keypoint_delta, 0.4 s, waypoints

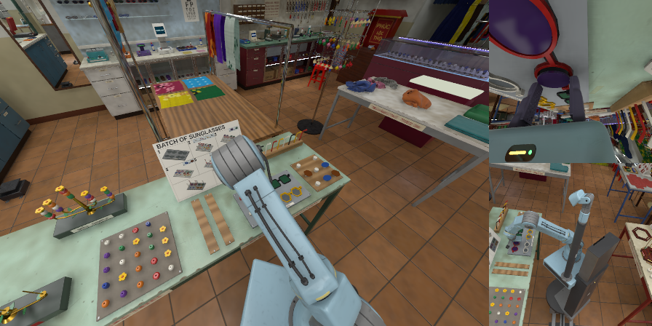R 63 685 498, 31 94 17, -49 0 87, 46. Base. Head 15 46. Camera 713, 0 72 70, 100 0 0

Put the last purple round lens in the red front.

R501506500496501504500500496 B500500500 E499500
